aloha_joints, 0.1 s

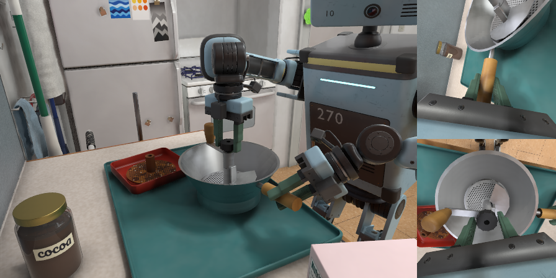R joints 117 14 -92 73 -77 96 -132, 517 -50 155, 1 0 -100, -22 98 0, 48. L joints 92 54 -82 117 -122 44 -39, 534 139 102, 63 -52 -58, -61 14 -78, 27. Torso joints 501. Base. Camera 924 477 439, -51 -77 -37, -83 56 -3
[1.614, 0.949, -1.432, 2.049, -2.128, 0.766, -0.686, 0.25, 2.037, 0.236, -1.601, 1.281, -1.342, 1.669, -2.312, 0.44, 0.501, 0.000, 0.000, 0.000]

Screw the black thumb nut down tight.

[1.615, 0.949, -1.431, 2.051, -2.129, 0.771, -0.682, 0.00, 2.013, 0.238, -1.566, 1.281, -1.368, 1.689, -2.753, 0.44, 0.501, 0.000, 0.000, 0.000]
